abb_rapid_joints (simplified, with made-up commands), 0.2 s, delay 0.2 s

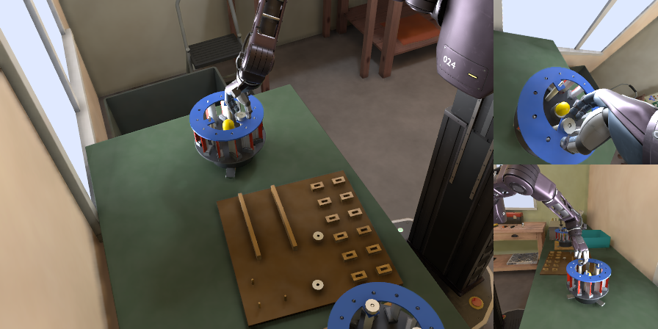R joints 110 54 -139 100 70 -72 128, 478 -354 1040, -4 14 -99, 23 -96 -14, 39, tips 12 13 104, 20 64 105, 5 64 105, -8 34 52, -18 33 47. Torso joints 815. Base. Camera 890 504 1853, -29 -62 -73, -86 51 -9
MoveAbsJ [110.1,54.0,-139.5,100.2,70.2,-71.7,127.6], v10, fine, tool0;
g_MoveTo 38.6;
Set_thumb [12.3,13.2,104.5];
Set_index [19.9,64.4,105.1];
Set_middle [5.2,64.5,105.4];
Set_ring [-8.4,33.7,52.3];
Set_little [-18.1,32.9,47.2];
Set_torso [815.5];
Set_base [0.0,0.0,0.0];

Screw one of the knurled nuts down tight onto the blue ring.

MoveAbsJ [101.0,70.7,-123.7,105.4,57.1,-54.1,72.9], v400, fine, tool0;
g_MoveTo 37.7;
Set_thumb [12.4,13.4,104.5];
Set_index [19.9,64.5,105.1];
Set_middle [5.2,64.6,105.4];
Set_ring [-8.4,33.5,54.9];
Set_little [-17.4,32.5,49.5];
Set_torso [817.4];
